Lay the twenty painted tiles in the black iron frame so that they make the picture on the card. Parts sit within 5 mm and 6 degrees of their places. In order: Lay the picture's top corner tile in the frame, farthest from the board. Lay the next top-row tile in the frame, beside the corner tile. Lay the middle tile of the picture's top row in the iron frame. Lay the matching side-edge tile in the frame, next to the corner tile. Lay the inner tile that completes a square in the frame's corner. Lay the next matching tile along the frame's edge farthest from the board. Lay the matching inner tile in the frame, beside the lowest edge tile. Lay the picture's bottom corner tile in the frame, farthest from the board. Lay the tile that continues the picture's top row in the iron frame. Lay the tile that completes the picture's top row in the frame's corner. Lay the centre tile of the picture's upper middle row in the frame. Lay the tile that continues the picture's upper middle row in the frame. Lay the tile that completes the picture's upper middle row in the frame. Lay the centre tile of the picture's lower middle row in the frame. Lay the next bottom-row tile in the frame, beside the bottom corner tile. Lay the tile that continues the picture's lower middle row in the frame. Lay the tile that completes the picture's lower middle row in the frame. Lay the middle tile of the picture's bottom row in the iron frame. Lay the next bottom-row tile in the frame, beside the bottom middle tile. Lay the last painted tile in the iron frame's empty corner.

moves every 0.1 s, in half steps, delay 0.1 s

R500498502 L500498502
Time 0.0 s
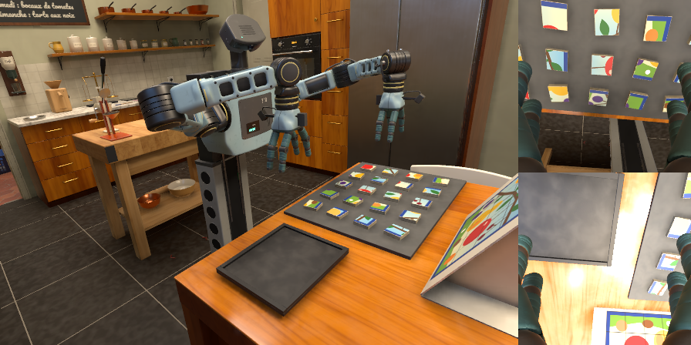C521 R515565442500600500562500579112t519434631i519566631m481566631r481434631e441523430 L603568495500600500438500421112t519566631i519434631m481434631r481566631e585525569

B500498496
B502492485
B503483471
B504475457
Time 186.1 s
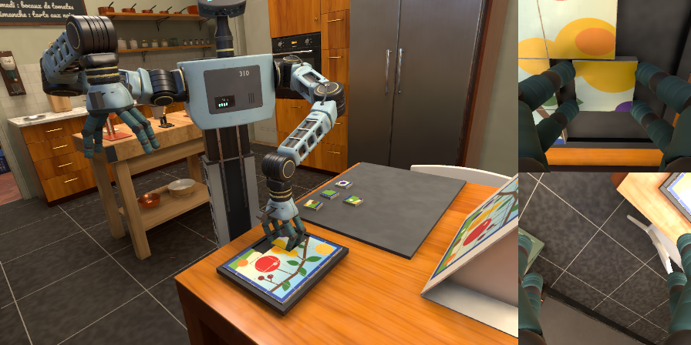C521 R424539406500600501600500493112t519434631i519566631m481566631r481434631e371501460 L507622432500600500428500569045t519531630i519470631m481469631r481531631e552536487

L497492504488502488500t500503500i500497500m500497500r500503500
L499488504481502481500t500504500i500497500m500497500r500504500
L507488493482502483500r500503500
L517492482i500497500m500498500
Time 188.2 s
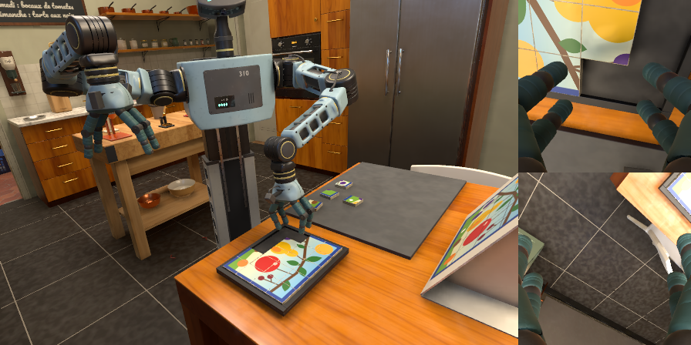C521 R424539406500600501600500493112t519434631i519566631m481566631r481434631e371501460 L516612438510599490420514558059t519538631i519463631m481463631r481538631e562528489

L595500643500438510500
L598500645503436509500
L598500645503436509500e600484621
L598500645503436509500
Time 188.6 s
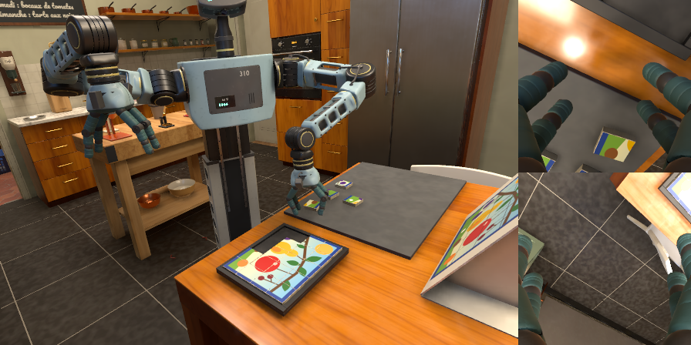C521 R424539406500600501600500493112t519434631i519566631m481566631r481434631e371501460 L531612459507599492405509529059t519538631i519463631m481463631r481538631e581526504

L596500647503436509500
L596500647503436509500
L596502647503436507500
L596502647503436507500
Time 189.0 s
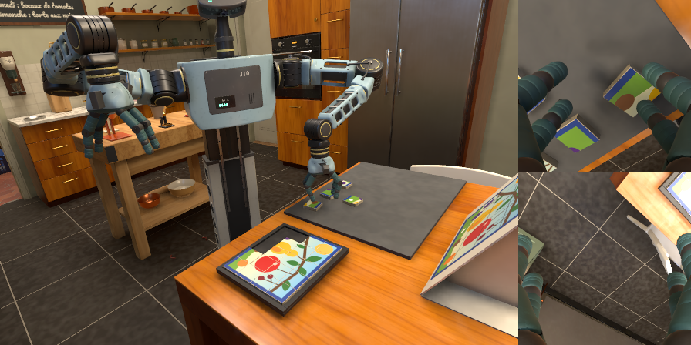C521 R424539406500600501600500493112t519434631i519566631m481566631r481434631e372501460 L546612482505600494400504495059t519538631i519463631m481463631r481538631e594524528

L596502645505436505500
L594502645505436505500
L593502642505436505500
L585508629505436505500
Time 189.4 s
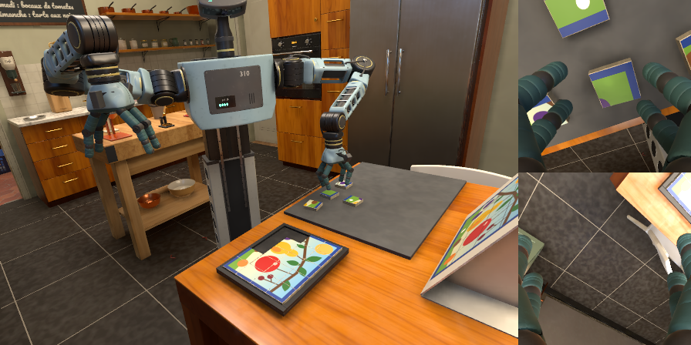C521 R424539406500600501600500493112t519434631i519566631m481566631r481434631e372501460 L561612504502600497408501461059t519538631i519463631m481463631r481538631e597523560

L571514611506438503500
L552516581504450503500
L536514554504462501500
L521508532
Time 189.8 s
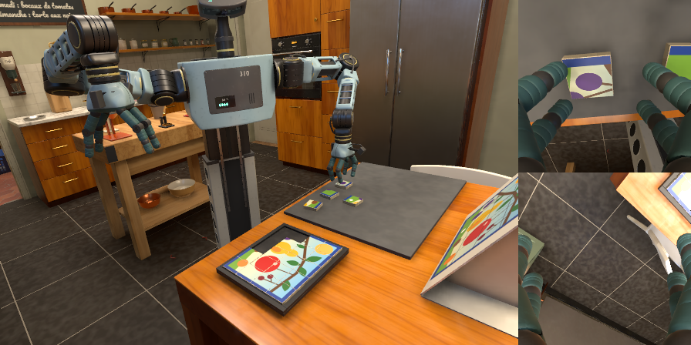C521 R424539407500600500600500493112t519434631i519566631m481566631r481434631e372501459 L572614521500600499424500435059t519538631i519463631m481463631r481538631e589520584

L510504516502488500500
hold
hold
hold
